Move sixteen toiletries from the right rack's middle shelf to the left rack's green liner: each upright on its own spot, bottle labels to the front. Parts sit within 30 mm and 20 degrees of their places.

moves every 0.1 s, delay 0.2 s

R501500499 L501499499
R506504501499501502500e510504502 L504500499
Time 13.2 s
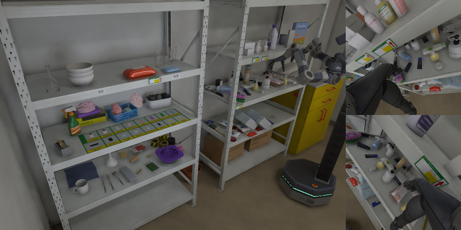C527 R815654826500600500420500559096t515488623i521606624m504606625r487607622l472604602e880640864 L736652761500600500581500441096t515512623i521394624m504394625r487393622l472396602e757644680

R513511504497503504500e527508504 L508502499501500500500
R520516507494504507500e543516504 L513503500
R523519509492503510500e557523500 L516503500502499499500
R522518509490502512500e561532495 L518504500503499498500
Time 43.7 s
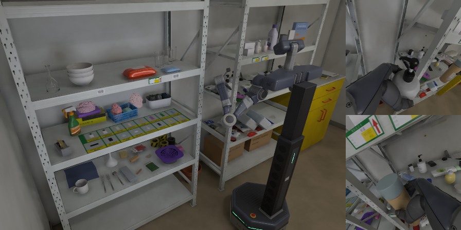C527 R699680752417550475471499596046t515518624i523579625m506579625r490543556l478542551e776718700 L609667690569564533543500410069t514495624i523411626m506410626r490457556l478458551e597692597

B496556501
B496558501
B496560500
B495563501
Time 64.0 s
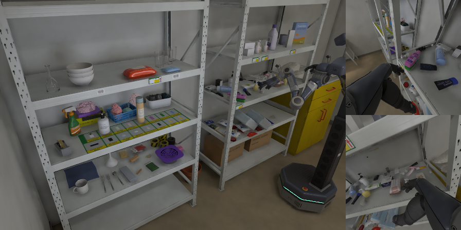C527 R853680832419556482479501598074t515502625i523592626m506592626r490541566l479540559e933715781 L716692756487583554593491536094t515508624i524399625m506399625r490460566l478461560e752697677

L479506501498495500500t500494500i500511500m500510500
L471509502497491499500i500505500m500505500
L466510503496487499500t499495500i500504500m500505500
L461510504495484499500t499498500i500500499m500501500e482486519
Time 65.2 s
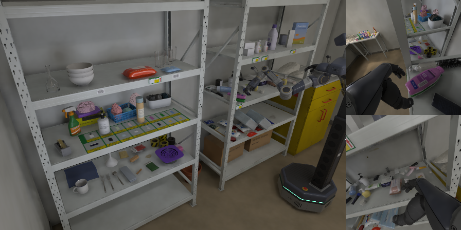C527 R853680832419556482480501598074t515502625i523592626m506592626r490541566l479540559e933715781 L677702759473592528565496576066t515493625i524412626m506411625r490460566l479460559e736682701

L488498512
L494499508
hold
L501499499
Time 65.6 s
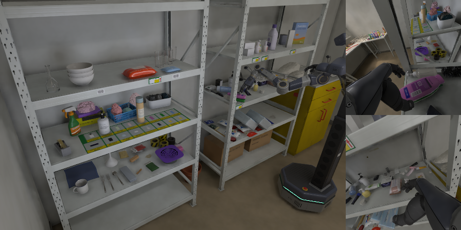C527 R853680832419556482480501598074t515502625i523592626m506592626r490541566l479540559e933715781 L667702764471594518554500584073t515497624i524410625m506409625r490460566l479460560e734676712

hold
L501501499
L498509501
L495518503
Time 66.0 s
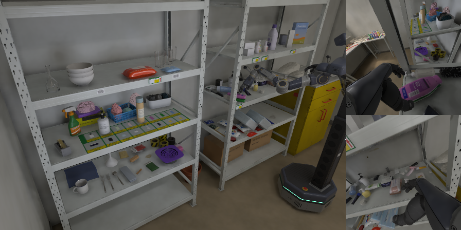C527 R853680832419556482479501598074t515502625i523592626m506592626r490541566l479540559e933715781 L666702764471594518554500584073t515497624i524410625m506409625r490460566l479460560e734676713

L493523504501500500500e502504505
L493523504
L495520503
L496516502
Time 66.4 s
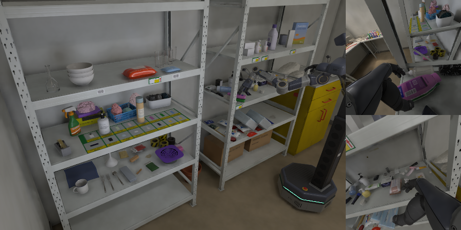C527 R853680832419556482479501598074t515502625i523592626m506592626r490541566l479540559e933715781 L664709766471594519554500584073t515497624i524410625m506409625r490460566l479460560e735678714

L497511502
L499508501
L500504500
hold
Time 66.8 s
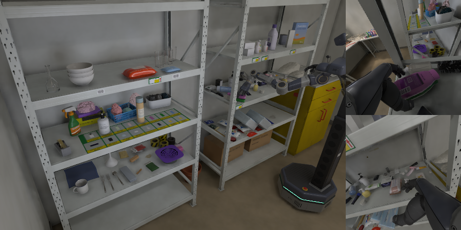C527 R853680832419556482479501598074t515502625i523592626m506592626r490541566l479540559e933715781 L661717767471594519554499584073t515497624i524410625m506409625r490460566l479460560e736680717

hold
Lt500494500i500504500m500504500
Lt500493500i500505500m500505500
Lt500493500i500505500m500505500
Lt500494500i500505500m500505500
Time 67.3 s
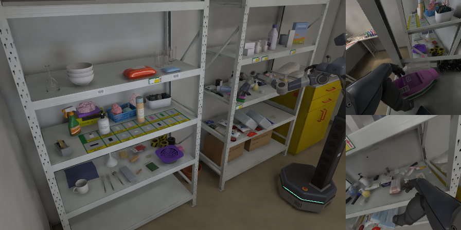C527 R853680832419556482479501598074t515502625i523592626m506592626r490541566l479540559e933715781 L661718767471594519554499584071t515497624i524410625m506410625r490460566l479460560e736680717

Lt500494500i500505500m500505500
Li500505500m500505500
Lt500500501i500501500m500505500
Lt500499500m500501500
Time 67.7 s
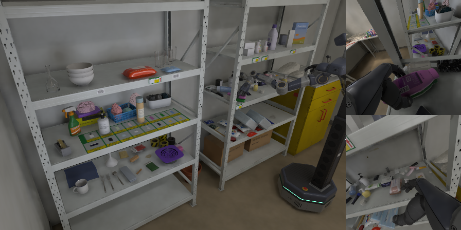C527 R853680832419556482479501598074t515502625i523592626m506592626r490541566l479540559e933715781 L661718767471594519554499584056t515488624i524417625m506417625r490460566l479460560e736680717

Lt501484499i499507500m500506499r500500499l500500498
Lt502467493i499515498m500512497r500500497
Lt503459489i499520497m500518495l501500497
Lt503462489m500519495r500500497
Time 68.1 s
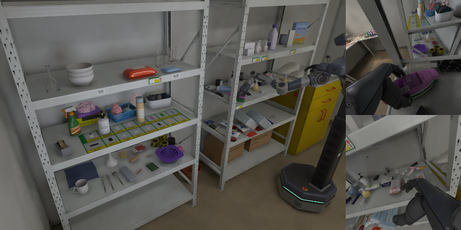C527 R853680832419556482479501598074t515502625i523592626m506592626r490541566l479540559e933715781 L661718767471594519554499584054t515488624i524418625m506419625r490460566l479460560e736680717

Lt504461488i498523496m499521494r500500497l501500498
Ll500500498
Lr500500497l500500498
hold
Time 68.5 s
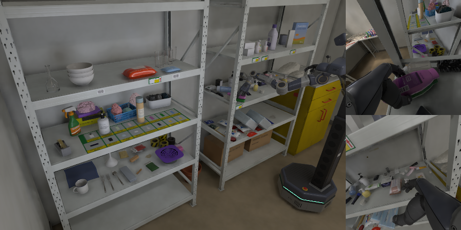C527 R853680832419556482479501598074t515502625i523592626m506592626r490541566l479540559e933715781 L661719767471594519554499584051t515485624i524419626m507419625r490460562l479460556e736680717

Lr500499497l500499498
Rt500508500i500493500m500492500 L501496499
Rt500511500i500489500m500488500 L502489500
Rt500510500i500490500 L504484500500501500500r500499498l500499498
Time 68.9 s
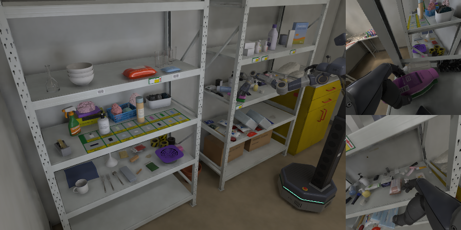C527 R853680832419556482479501598074t515503625i523591626m506592626r490541566l479540559e933715781 L661718767471594519554499584051t515485624i524419626m506419625r490460559l479460554e736680717

Rt501514499m500494499r500500499 L507483500502503500500
Rt500501500m500498500 L512484501504506499500
Rt501513498i500491499m500492498 L518487503506509498500r499499499
Rt499496500i500499500m501500500 L525489505508512498500e502509477
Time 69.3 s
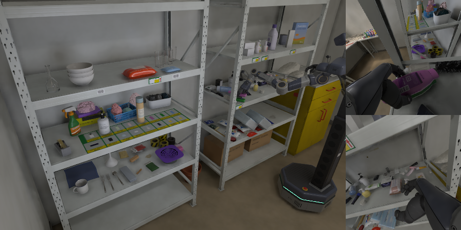C527 R853680832419556482479501598048t516517624i523580626m506580625r490541566l479540559e933715781 L663713768472594522557498582051t515485624i524419626m506419625r490459557l478459552e736679715

Rm500502500 L533491507510513497500e505513475
L540492509511514497500e509518478
L545494511511514497500e511520481
Rt500499500 L547495513510514498500e512520484
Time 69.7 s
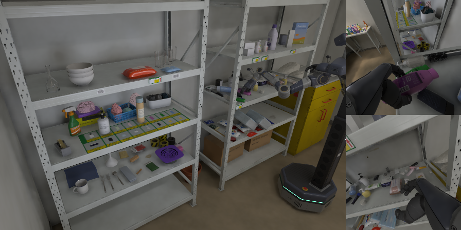C527 R853680832419556482479501598046t515517624i523578626m507578625r490541566l479540559e933715781 L673709771480591536569487572051t515485624i524419626m506419625r490458556l478458551e737684706

L548495513510514498500e513520487
L548496513511514497500e515520489
L548496513511514497500e516520490
L548496513511515498500e516520492
